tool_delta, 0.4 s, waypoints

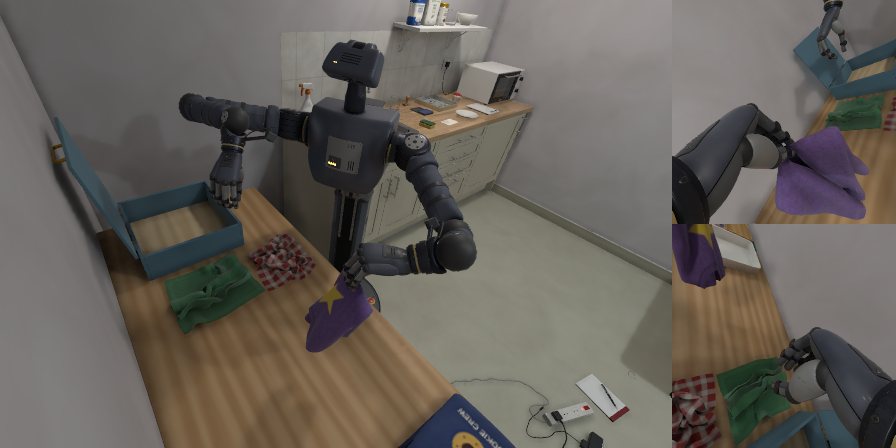R -241 537 755, 1 100 0, -10 0 -100, 21, tips 15 29 125, 21 64 126, 4 64 125, -13 65 122, -28 67 110. L 82 517 473, -46 88 5, 88 47 -10, 0, tips 17 -41 125, 22 -55 127, 3 -50 127, -12 -47 122, -28 -49 109. Base. Camera 1690, 5 62 78, 100 -9 0

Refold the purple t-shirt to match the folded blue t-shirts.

R503501499500500500501t500499499i500501500r500500500l500500500 L500502499501500499500t505455472i497528486m502515492r500500500l501500500 B500500586
